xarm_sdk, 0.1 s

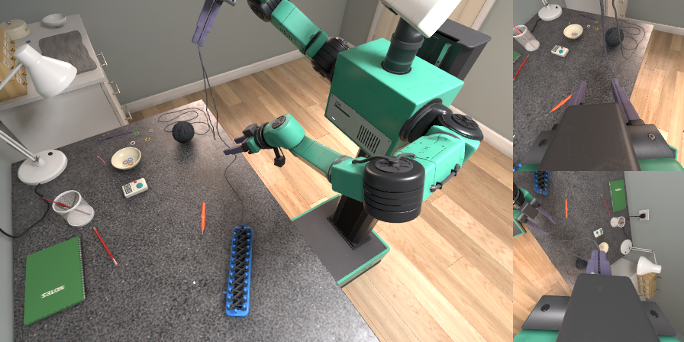R 442 -256 525, 53 -6 -84, 77 -38 51, 2. L 413 -194 213, 36 -68 -64, -88 -47 0, 46. Camera 642 366 829, -31 -55 -78, -87 50 -1
right.set_servo_cartesian([442.3, -256.5, 525.2, 148.6, -9.1, 69.0])
right.set_gripper_position(18)
left.set_servo_cartesian([413.1, -193.5, 213.2, -179.7, -49.9, -62.4])
left.set_gripper_position(489)

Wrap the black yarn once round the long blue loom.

right.set_servo_cartesian([438.0, -254.5, 564.9, 146.0, -10.3, 67.0])
right.set_gripper_position(0)
left.set_servo_cartesian([414.7, -201.6, 207.3, -179.7, -50.0, -62.4])
